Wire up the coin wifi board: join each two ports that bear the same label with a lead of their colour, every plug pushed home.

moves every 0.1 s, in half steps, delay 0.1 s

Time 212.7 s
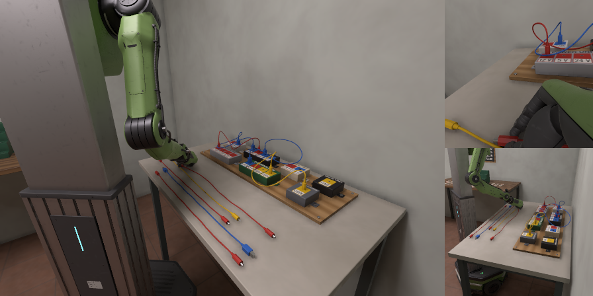C521 R449611489454575548573500569005t517528624i519550625m507545563r490538559e449538387

Rt496495500i495529497
Rt496494500i496519499m500500502
Ri499502501m500500501
Rt496495500i501494502r500500501
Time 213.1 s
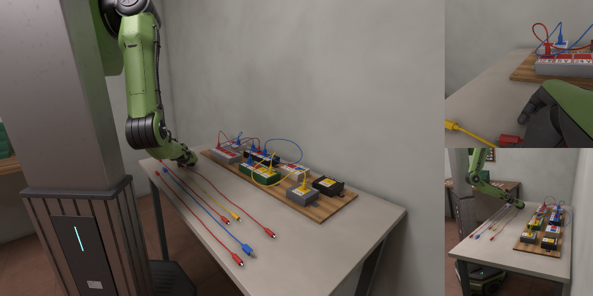C521 R449611489454575548573500569020t516525624i514578624m507544573r490540565e449538387

R500508500t496495500i502493501
Rt496495500i501494501
R498510499
Ri500498500
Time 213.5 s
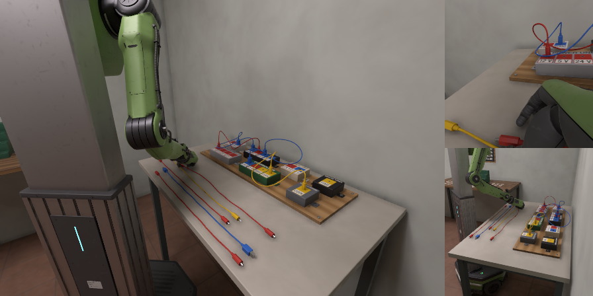C521 R449611490455575549573500569018t516524624i515571625m507544574r490540566e449538387

Rt495495501
hold
hold
hold
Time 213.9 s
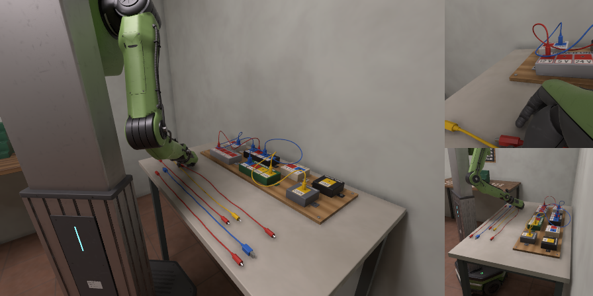C521 R449611490455575549573500569017t516525624i516569625m507544574r490540566e449538387

Rt498501501i500495500
Rt499502501
Rt499503500
Rt499504500i500495500
Rt498504500i500495500
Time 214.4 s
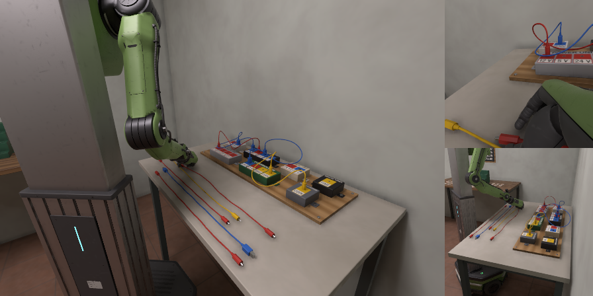C521 R449611489455575548573500569013t517527624i516565626m507544574r490540566e449538387

Ri500494500
Rt498500500i500493500
Ri500493500
Ri500492499
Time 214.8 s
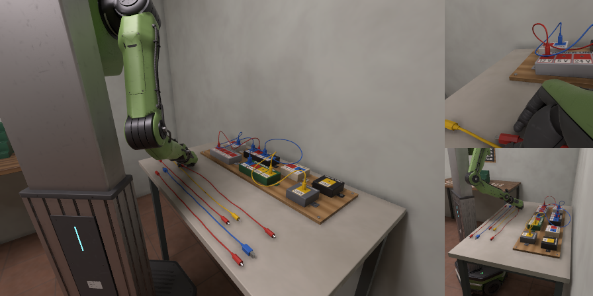C521 R449611489455575549573500569010t517527625i516561626m507544574r490540566e449538387

Ri501491499
Ri501492499
Ri501494499
Rt498504499
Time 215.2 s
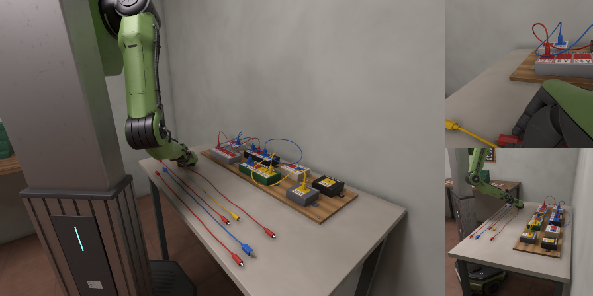C521 R449611489455575548573500569006t517527624i516553626m507544574r490540566e449538387

Rt499511497i502489496m500500498r500501498
Rt499518495i503483493m500500497r500500497
Rt499519495i503482492m500500497
Rm500500497r500500497
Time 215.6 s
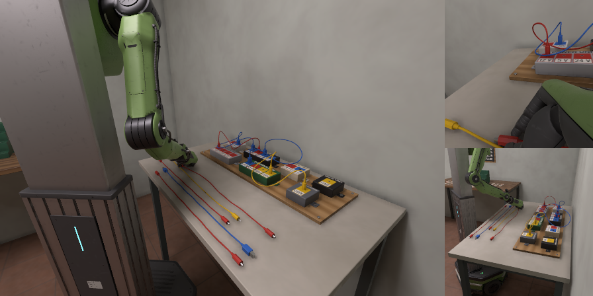C521 R449612489454575548573500569005t517527624i517551625m507544572r490541565e449538387

Rm500500497r500500497
Rt499519495m500500497
Rm500500497r500500497
hold
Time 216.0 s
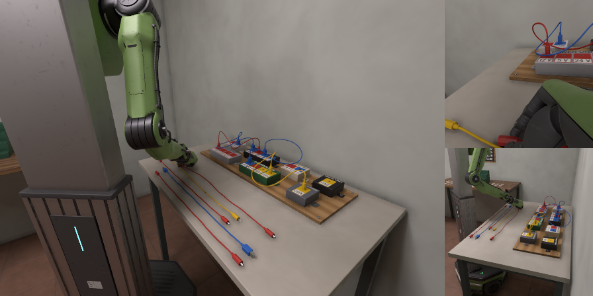C521 R449611489454575548573500569004t517528624i518550625m507544568r490540561e449538387

Rm500500497r500501497
hold
Rm500500497r500501498
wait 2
Rm500501499r500498500
hold
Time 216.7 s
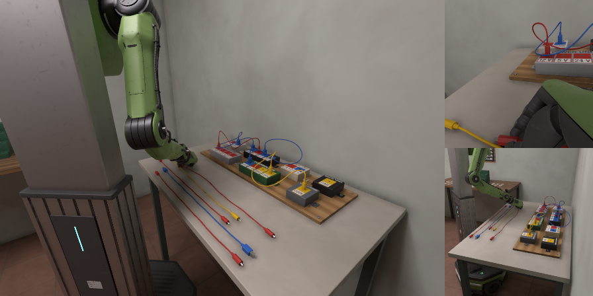C521 R449611489454575548573500569005t517528624i518550625m507545563r490539557e449538387

hold
Rr500498501
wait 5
R502500505
R502486505501498498500
R506456505510492492500
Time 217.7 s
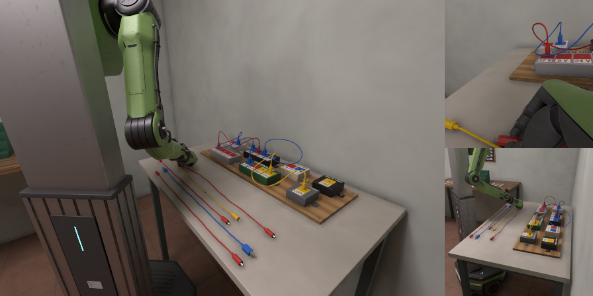C521 R449611489455575548573500569004t517528624i518550625m507545563r490538558e449538387

R519424502520484480500
R549410498528474473500
R579412501530466468500
R600428506526460466500
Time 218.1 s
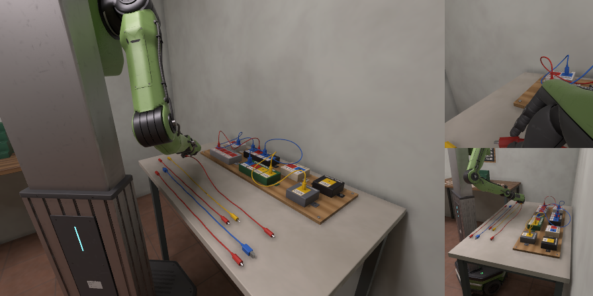C521 R456595490458574553560479577004t514529624i518550625m507545563r490538558e457534381

R613442512522456466500
R619456514515458467500
R621462513511460466500
R623468510508462462500
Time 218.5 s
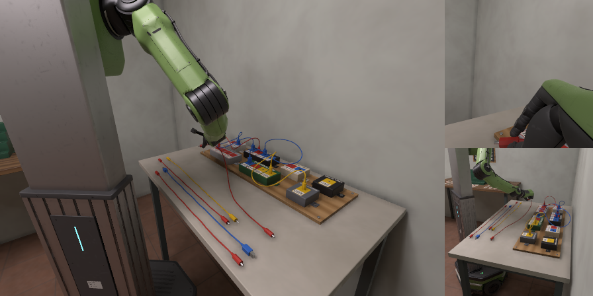C521 R483583492461577550521455587004t514529624i518550625m507545563r490538558e497516388

R625472504505466460500
R625476500503470460500
R624478493501474459500
R624482484502476457500
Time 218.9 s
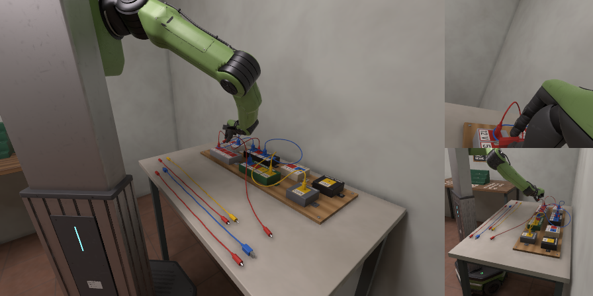C521 R511577492474586544487452587004t514529624i518550625m507545563r490538558e514500399

R622486474504480458500
R619490466504484458500
R618492459505486456500
R615496451503488455500
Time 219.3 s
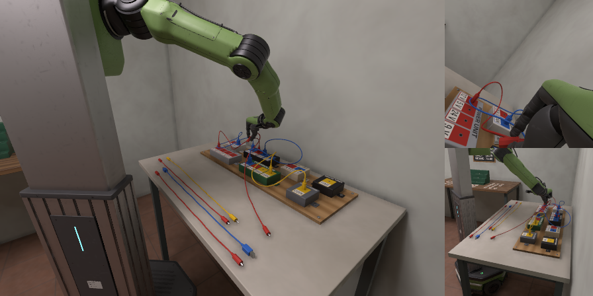C521 R537575485496590544461458582004t514529624i518550625m507545563r490538558e519493404

R613498444503492455500
R610504438504496452500
R602512434508500449500
R591534436508504444500
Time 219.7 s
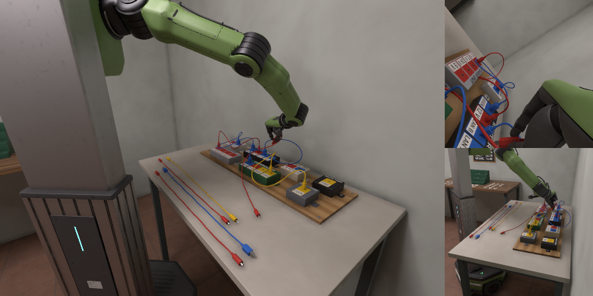C521 R559575474520586547446470579004t514529624i518550625m507545563r490538558e520493405

R573556441505510441500
R542572462504512447500
R511572485503512460500
R498548499499508478500
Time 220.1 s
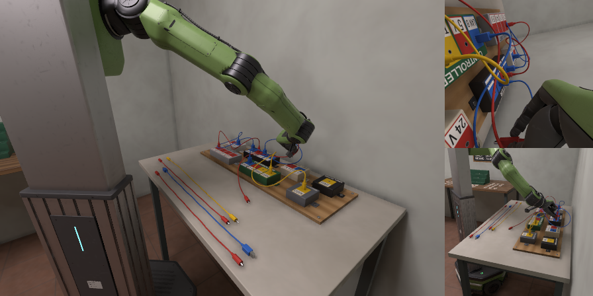C521 R573588464556567548443489582004t514529624i518550625m507545563r490538558e512508405

hold
R499502502
R500500500500500500500
hold
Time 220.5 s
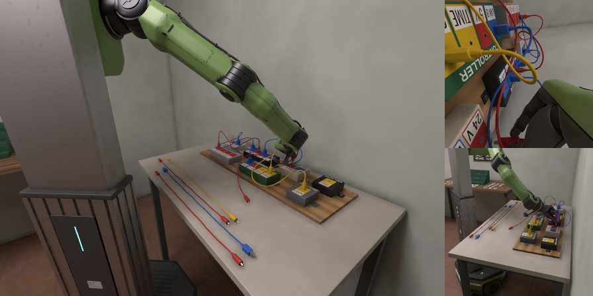C521 R573590464559566547444492583004t514529624i518550625m507545563r490538558e510510405

hold
R499474513503494503500
R501448522505486509500
R501436527506484511500
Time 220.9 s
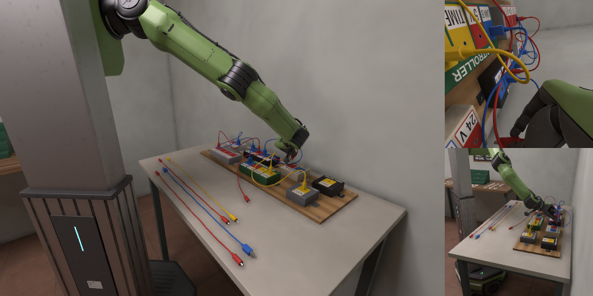C521 R573586466556566550442489581004t514529624i518550625m507545563r490538558e511509405

R500442524504484511500
R500464515
R499486506
R497498501502500501500
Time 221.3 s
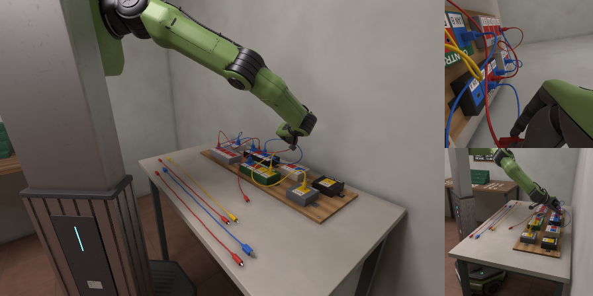C521 R573577470548568555436484575004t514529624i518550625m507545563r490538558e516501406

hold
hold
B499500499
B492500490
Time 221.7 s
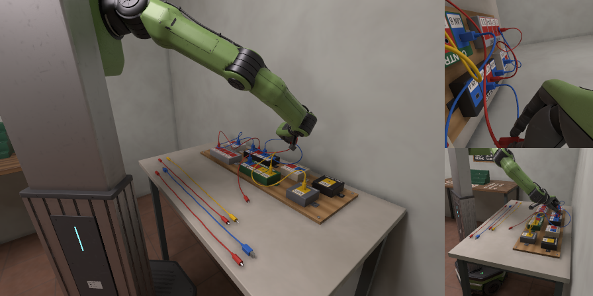C521 R573577470548568556436483575004t514529624i518550625m507545563r490538558e516502406

B482500479
R501498492 B478501473
B484500481
R499498497
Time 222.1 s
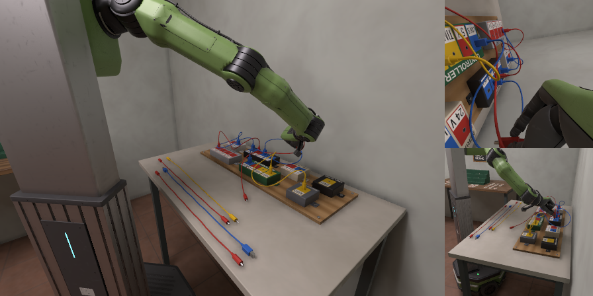C521 R576577450551567553441483579004t514529624i518550625m507545563r490538558e514502391

hold
hold
hold
hold
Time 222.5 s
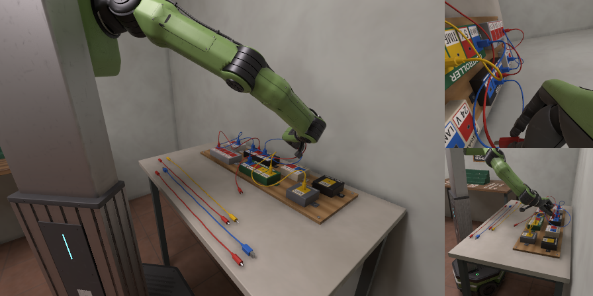C521 R575577453551568553440484579004t514529624i518550625m507545563r490538558e514502391

hold
hold
hold
hold
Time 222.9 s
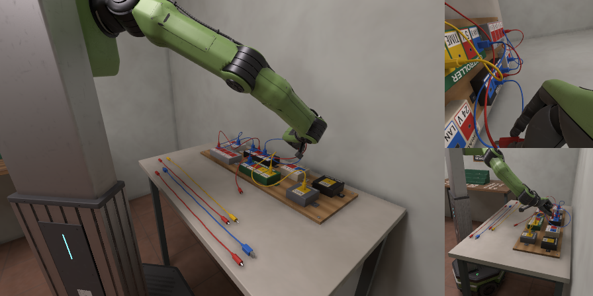C521 R575577452551568553440483579004t514529624i518550625m507545563r490538558e514502391

hold
hold
R495496520504500502500
R490498542507502503500
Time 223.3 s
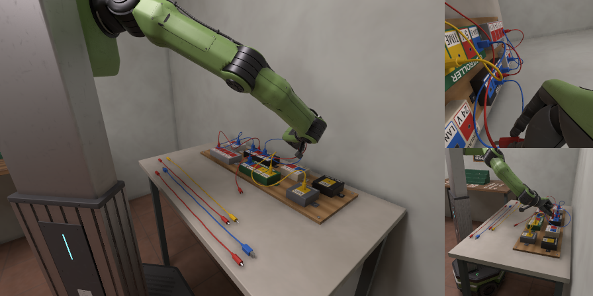C521 R575577452551568553441483579004t514529624i518550625m507545563r490538558e514502391

R485524548507512503500
R483552536507524503500
R488564521505528504500
R494558508503526503500
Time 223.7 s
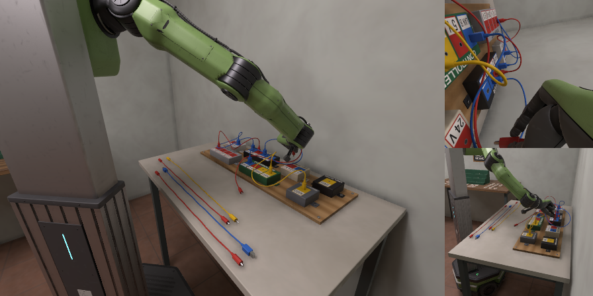C521 R573584461555566551450477584004t514529624i518550625m507545563r490538558e512507393

R497536503
hold
hold
R501500498500500500500
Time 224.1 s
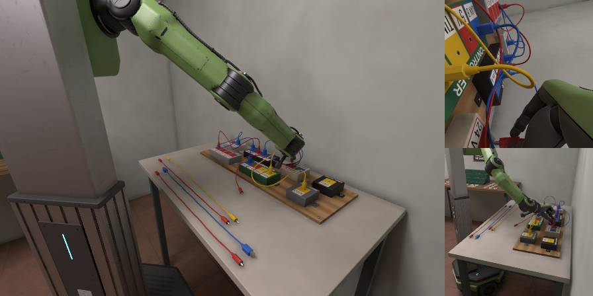C521 R572590461559566546458476588004t514529624i518550625m507545563r490538558e507514396

hold
hold
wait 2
R502498501
hold
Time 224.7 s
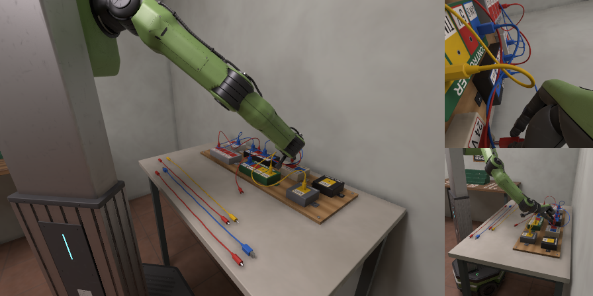C521 R572590461559566546458476588004t514529624i518550625m507545563r490538558e507514396

hold
hold
R502504495502502501500
R507508490502504501500
R504512491502506501500
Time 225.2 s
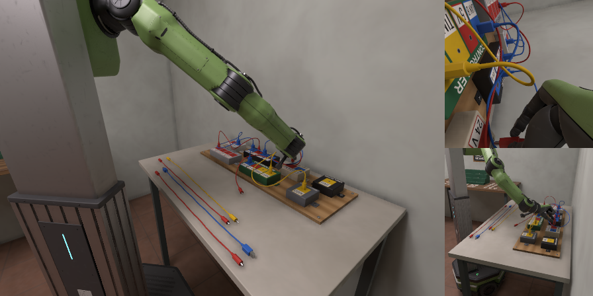C521 R573590460560566546460475588004t513529624i518550625m507545563r490538558e507515397

R502514496500506500500
R499512502500506500500
R498508504
R497504507
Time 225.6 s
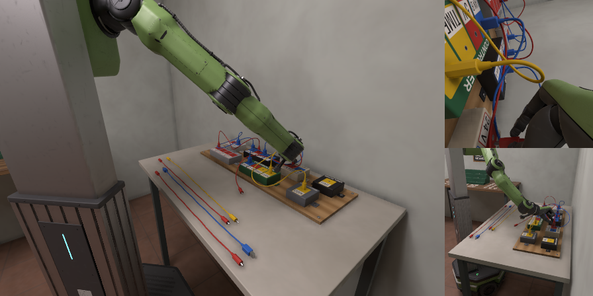C521 R573593460561566544463475590004t513529624i518550625m507545563r490538558e506517398

R493502515
R493500521
R493500521
R494498519500500500500
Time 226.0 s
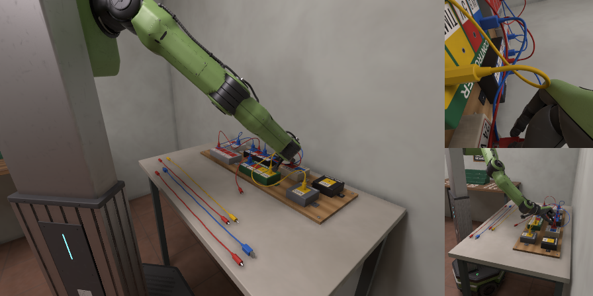C521 R572593463561566543464475590004t513529624i518550625m507545563r490538558e505517398

R494498517
R498498504
R503498488
R506498481500498500500
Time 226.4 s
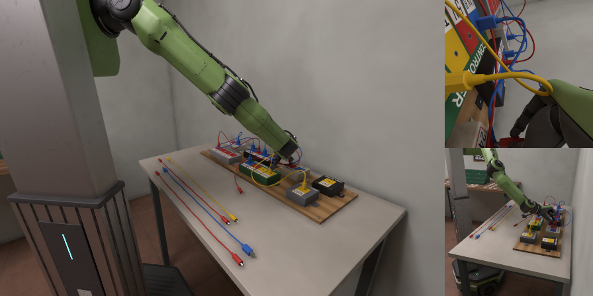C521 R572593464561566543464475590004t513529624i518550625m507545563r490538558e505517398

R506496483
R503498488
R502498495
hold
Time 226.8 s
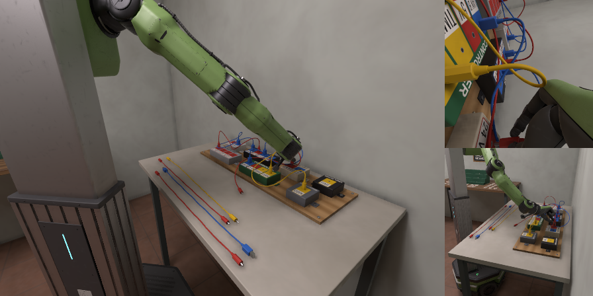C521 R573593462561566544463475589004t513529624i518550625m507545563r490538558e506517398

hold
hold
R497498501500500504500
R496494500499500506500
R498496499499500506500
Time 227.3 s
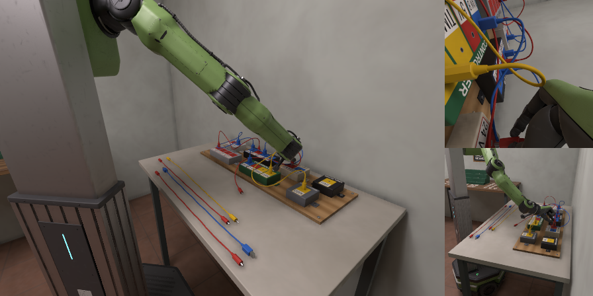C521 R573592461560567544463474589003t513529624i518550625m507545563r490538558e506517398

hold
R499500502500500500500
hold
hold
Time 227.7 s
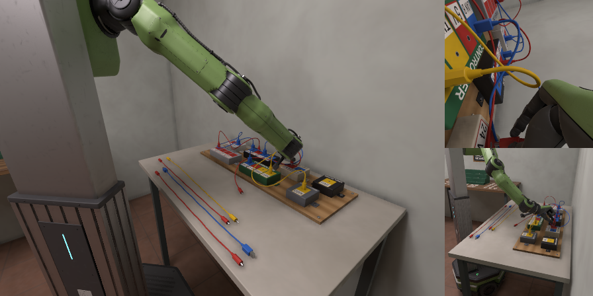C521 R572592461559568543464474590003t513529624i518550625m507545563r490538558e506516397

R500502500503500497500
R500506500506500496500
R498510499
R497508501501502498500
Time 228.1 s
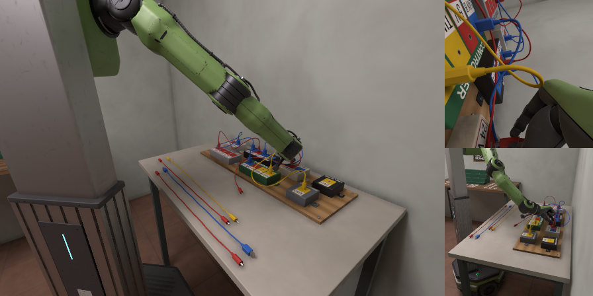C521 R572592461560566545464472589003t513529624i518550625m507545563r490538558e506517399

R500506500501502498500
R500506500
R501506498500504500500
R501508498
